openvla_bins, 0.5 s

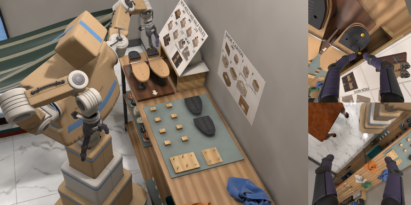R -221 158 1406, -2 70 71, 51 -61 61, 126, tips 0 -74 146, 0 74 147. L 10 -355 2342, 27 76 59, 45 -64 62, 16, tips 0 16 146, 0 -16 147. Base. Camera 1619, 1 -70 -72

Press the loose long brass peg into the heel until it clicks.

128 128 128 128 128 128 255 128 128 128 128 128 128 128 128 128 128 128 128 0 128 119 128 128 135 128 128 128 128
